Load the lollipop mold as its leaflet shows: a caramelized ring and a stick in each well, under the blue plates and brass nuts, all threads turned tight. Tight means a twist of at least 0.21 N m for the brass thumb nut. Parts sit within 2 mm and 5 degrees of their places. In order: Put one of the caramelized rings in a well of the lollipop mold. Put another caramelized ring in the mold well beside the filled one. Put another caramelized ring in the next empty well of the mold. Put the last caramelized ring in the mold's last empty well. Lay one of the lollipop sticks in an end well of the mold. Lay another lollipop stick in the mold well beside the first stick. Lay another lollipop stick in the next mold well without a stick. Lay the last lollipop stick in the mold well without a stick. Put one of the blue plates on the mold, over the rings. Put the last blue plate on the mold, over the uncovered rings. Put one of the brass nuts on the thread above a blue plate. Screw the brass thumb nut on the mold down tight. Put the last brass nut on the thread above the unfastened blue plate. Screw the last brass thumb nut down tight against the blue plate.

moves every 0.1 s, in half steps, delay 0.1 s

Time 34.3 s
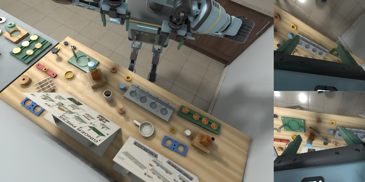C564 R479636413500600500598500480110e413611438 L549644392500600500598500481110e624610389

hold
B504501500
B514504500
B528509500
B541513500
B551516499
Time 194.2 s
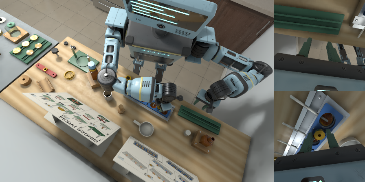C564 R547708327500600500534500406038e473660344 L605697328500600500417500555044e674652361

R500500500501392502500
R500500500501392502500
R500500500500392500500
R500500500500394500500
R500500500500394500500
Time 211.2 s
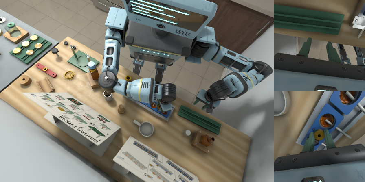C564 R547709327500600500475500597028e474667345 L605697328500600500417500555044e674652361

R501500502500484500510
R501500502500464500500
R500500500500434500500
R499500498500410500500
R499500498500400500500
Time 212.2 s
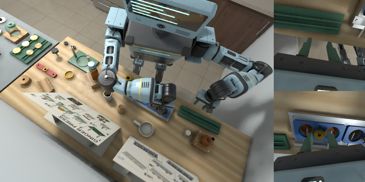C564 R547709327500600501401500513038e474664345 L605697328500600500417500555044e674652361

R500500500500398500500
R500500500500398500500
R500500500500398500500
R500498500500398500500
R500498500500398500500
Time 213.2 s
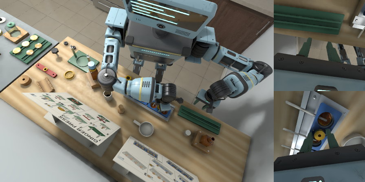C564 R547709327500600500519500402038e473660344 L605697328500600500417500555044e674652361

R500500500500398500500
R500498500500400500500
R500498500500416500500
R500500500500440500462
R500500500500480500500
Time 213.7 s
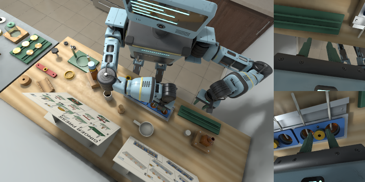C564 R547708327501600500588500453038e473659344 L605697328500600500417500555044e674652361

R500500500500520500500
R500500500500560500500
R500500500500588500500
R500500500500598500500
R500500500500600500500
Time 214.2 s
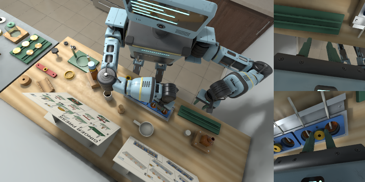C564 R547708327500600500572500431029e473659344 L605697328500600500417500555044e674652361

R500500500500600500500
R498500501500600500500
R498500501500600500500
R498500501500600500500
R498500501500600500500
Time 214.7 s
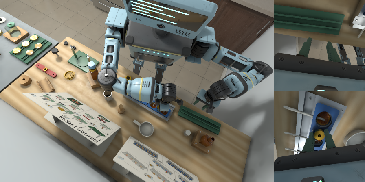C564 R547709327500600500489500401029e473661344 L605697328500600500417500555044e674652361

R498500501500600500500
R498500501500598500500
R499500503500598500500
R499500503500600500500
R499500503500598500500
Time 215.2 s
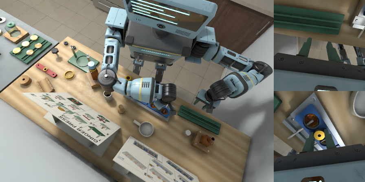C564 R547709327500600500414500449029e474662345 L605697328500600500417500555044e674652361

R499500503500582500500
R499500503500564500500
R499500503500546500500
R501500502500534500500
R501500502500528500500
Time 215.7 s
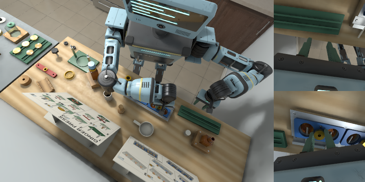C564 R547709327500600500401500515029e474663345 L605697327500600500417500555044e674652361

R501500502500528500500
R501500502500528500500
R501500502500528500500
R501500502500528500500
R501500502500526500500
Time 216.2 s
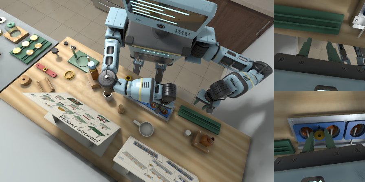C564 R547709327500600500409500540029e474664345 L605697328500600500417500555044e674652361

R501500502499526498500
R501500502499528498500
R501500502501530497500
R500500500500494500500
hold
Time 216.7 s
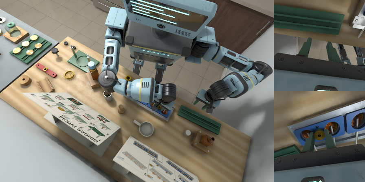C564 R547709327500600500421500562029e474665345 L605697328500600500417500555044e674652361

hold
hold
hold
R500500500500510500500
R500500500500522500500
R500500500500520500500
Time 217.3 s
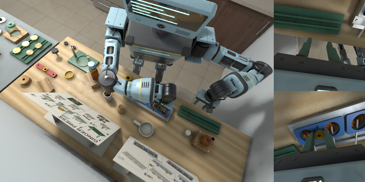C564 R547709327500600500420500559028e474665345 L605697328500600500417500555044e674652361

hold
hold
R500500500500504500516
hold
R500500500500502500500
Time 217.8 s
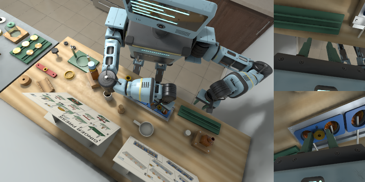C564 R547709327500600500423500564043e474665345 L605697328500600500417500555044e674652361

hold
R500498500
R500488500
R500474500
R500454500e498452497
R501438502500500500526e502438496
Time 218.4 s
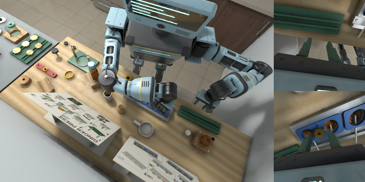C564 R547705327500600500424500565044e474663345 L605697328500600500417500555044e674652361

R501418509e500426500
R505408523e502420503
R510416548e500418507
R515440571e504432510 Le500502500
R517468575e509460506
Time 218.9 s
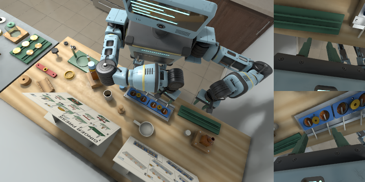C564 R549684335500600500424500564070e474644345 L605697328500600500417500555044e674652361

R515492569e507484503
R513500554502500499500
R508500535
R503500519
hold
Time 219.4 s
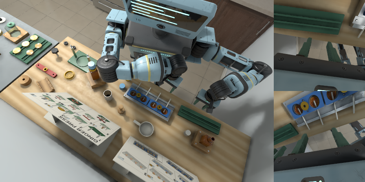C564 R552681349500600500424500565070e476638346 L605697328500600500417500555044e674653361

hold
hold
hold
hold
hold
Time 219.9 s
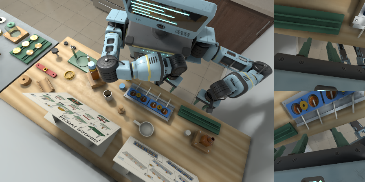C564 R552681349500600500424500564070e476638346 L605697328500600500417500556044e674653361

hold
hold
hold
hold
hold
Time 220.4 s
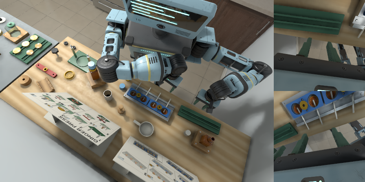C564 R552681349500600500424500564070e476638346 L605697328500600500417500556044e674653361

done
